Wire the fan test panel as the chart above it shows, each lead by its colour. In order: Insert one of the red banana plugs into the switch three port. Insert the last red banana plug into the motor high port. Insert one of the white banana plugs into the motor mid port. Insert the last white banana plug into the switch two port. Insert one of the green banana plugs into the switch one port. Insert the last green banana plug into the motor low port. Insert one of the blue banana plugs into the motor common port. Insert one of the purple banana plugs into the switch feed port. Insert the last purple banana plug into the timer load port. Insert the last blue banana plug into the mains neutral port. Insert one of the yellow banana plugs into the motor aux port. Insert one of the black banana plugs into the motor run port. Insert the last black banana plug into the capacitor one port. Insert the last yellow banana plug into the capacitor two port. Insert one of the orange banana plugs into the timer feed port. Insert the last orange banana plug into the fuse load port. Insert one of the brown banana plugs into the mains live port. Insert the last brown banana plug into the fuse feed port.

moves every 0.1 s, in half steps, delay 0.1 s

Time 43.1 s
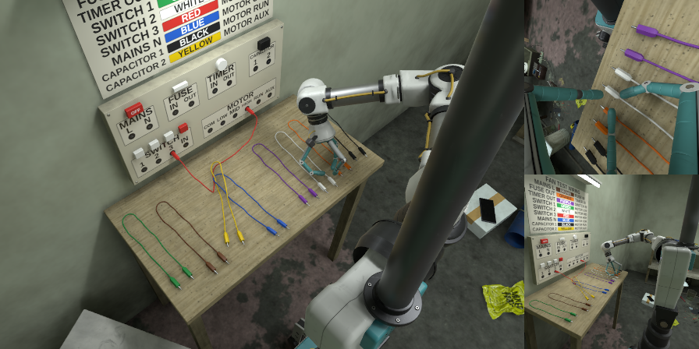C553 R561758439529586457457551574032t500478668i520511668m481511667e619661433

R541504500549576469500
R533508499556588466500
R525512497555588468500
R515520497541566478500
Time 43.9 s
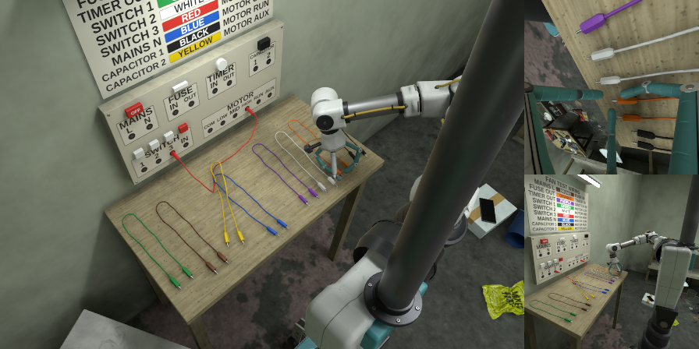C553 R569763441529592475521519596032t500478668i520511667m481511667e629663429

R509504504
R517502508i501502501
R522502511
R524502513
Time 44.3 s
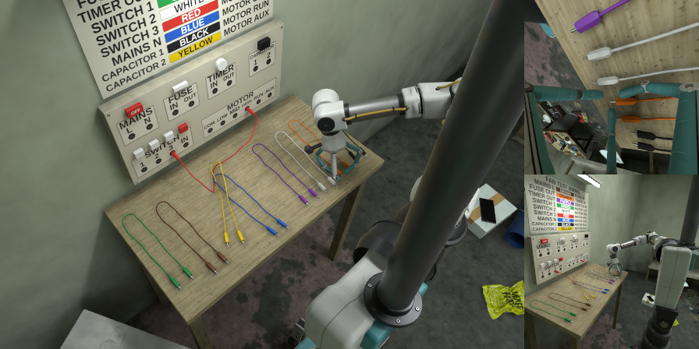C553 R569764442528593476521518596031t500478668i519509667m481511667e630664428

R520500510i500504501
R511492506i500504502
R502482500496496499500
R491472496485478505500
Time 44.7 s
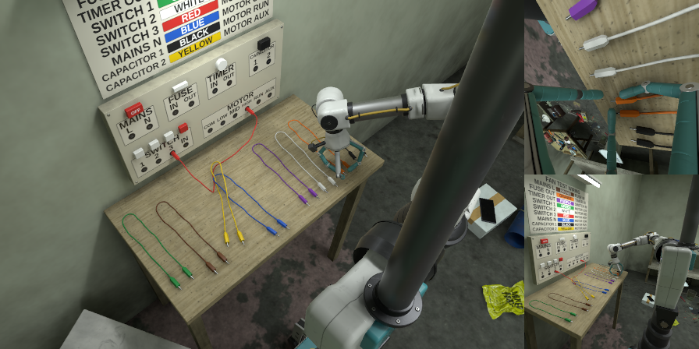C553 R572764444528593476521518596032t500478668i519512668m481511667e632664427

R479466494471454512500
R469470490459434520500i500499499
R462478488452422525500i500498499
R454486486451422529500
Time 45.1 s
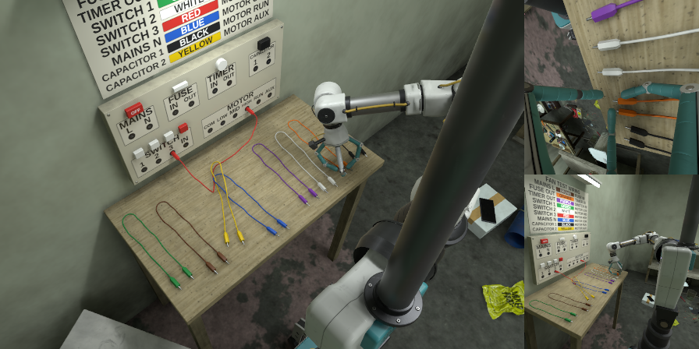C553 R570760443528591471502530595032t500478668i520513668m481511667e629663429

R452490484453428529500
R454494485465444523500
R464496487476462518500
R476498489
